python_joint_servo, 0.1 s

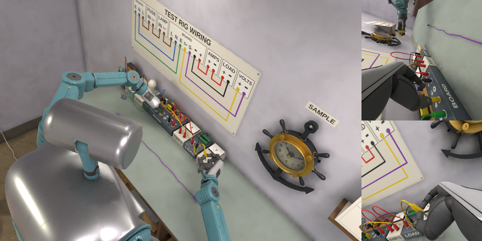R joints 51 36 -65 107 2 -31 132, 560 -13 164, 25 91 -34, 96 -27 0, 1, tips 18 34 106, 19 56 108, 7 45 64. L joints 79 58 -87 66 137 -47 -112, 607 358 98, 50 -4 -87, -10 99 -10, 14, tips 14 -27 125, 15 -67 126, 7 -43 71. Torso joints 297. Base. Camera -79 -393 1136, 52 44 -73, 75 -65 13
right.servo_j([0.887, 0.637, -1.141, 1.862, 0.041, -0.548, 2.301])
right.gripper.move(0.001)
right.move_thumb(0.018, 0.034, 0.106)
right.move_index(0.019, 0.056, 0.108)
right.move_middle(0.007, 0.045, 0.064)
left.servo_j([1.387, 1.009, -1.521, 1.144, 2.388, -0.813, -1.953])
left.gripper.move(0.014)
left.move_thumb(0.014, -0.027, 0.125)
left.move_index(0.015, -0.067, 0.126)
left.move_middle(0.007, -0.043, 0.071)
torso.move(0.297)
base.move(0.000, 0.000, 0.000)

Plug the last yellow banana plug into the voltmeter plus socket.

right.servo_j([0.878, 0.673, -1.127, 1.849, 0.047, -0.478, 2.312])
right.gripper.move(0.000)
right.move_thumb(0.018, 0.037, 0.105)
right.move_index(0.019, 0.053, 0.106)
left.servo_j([1.395, 1.039, -1.503, 1.273, 2.385, -0.788, -1.886])
left.gripper.move(0.013)
left.move_middle(0.007, -0.043, 0.072)
